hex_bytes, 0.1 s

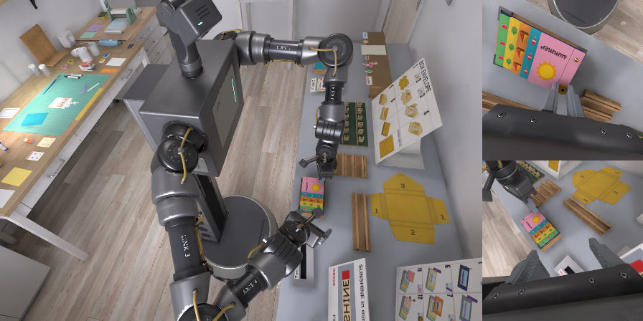R 140 850 381, 48 71 52, 73 1 -68, 98. L 215 946 614, 0 100 0, 3 0 100, 16. Base. Camera 1018, -9 79 61, 99 12 0

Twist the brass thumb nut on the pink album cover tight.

8008008008008008001B9800800800800800800B7E800800800
